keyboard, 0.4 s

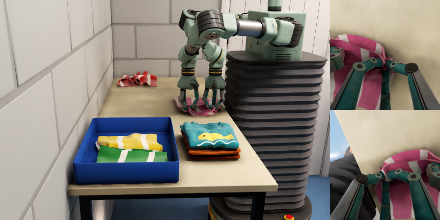R 230 474 1485, 1 100 -5, -77 3 64, 5, tips 0 -7 144, 12 8 141, -8 7 144. L 106 475 1483, 0 100 -4, -64 -3 -77, 7, tips 0 11 145, 13 -4 145, -10 -4 143. Base. Camera 506, 0 31 95, 100 -1 0

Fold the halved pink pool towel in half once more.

R> a2 r21 w18 k5 z21 L> a1 r20 w19 k5 l1 z24
